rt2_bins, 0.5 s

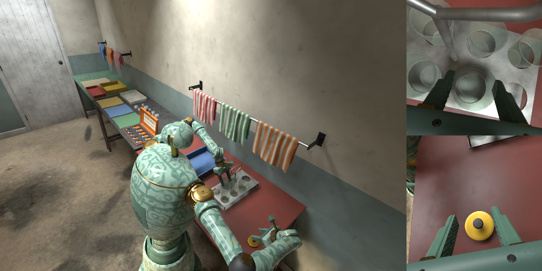R 304 -439 89, 0 71 -71, 100 0 0, 50. L 435 -76 84, 1 -49 -87, -100 -4 0, 57. Base. Camera -307 -724 1084, 53 64 -55, 78 -63 2

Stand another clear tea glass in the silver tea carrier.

0 128 128 128 128 128 128 139 128 128 125 128 128 128 131 128 128 128
